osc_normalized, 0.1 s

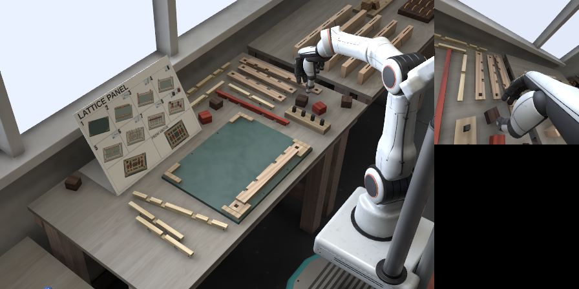R 545 -316 82, 0 1 -100, 78 -63 -1, 46, tips 21 33 176, 34 100 178, 9 100 178, -14 57 93, -31 56 84. Base. Camera -272 1230 1318, 47 -58 -67, -78 -62 0

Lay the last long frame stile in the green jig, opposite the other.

[0.081, -0.046, 0.003, 0.002, -0.004, -0.109, 0.32, 0.000, 0.000, 0.000, 0.000, 0.000, 0.000, 0.000, 0.000, 0.000, 0.000, 0.000, 0.000, 0.000, 0.000, 0.000, 0.000, 0.000, 0.000]
